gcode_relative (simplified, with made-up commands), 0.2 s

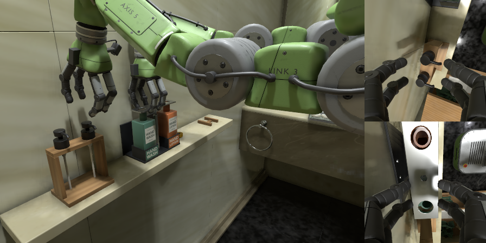R 601 23 169, 0 0 -100, -100 3 0, 41, tips 18 -30 146, 18 27 145, -18 28 145, -18 -29 145. L 587 234 231, 31 2 -95, -94 -15 -31, 59, tips 18 37 146, 18 -38 147, -18 -37 147, -18 37 146. Base. Camera 67 532 386, 58 -74 -35, -79 -61 -1

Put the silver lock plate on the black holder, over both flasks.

T1 G91 G1 X-0.8 Y-0.4 Z-5.1 A-0.7 B0.3 C0.5 S26.4
T2 G91 G1 X0.4 Y0.1 Z-0.2 A0.0 B0.0 C0.0 S58.8
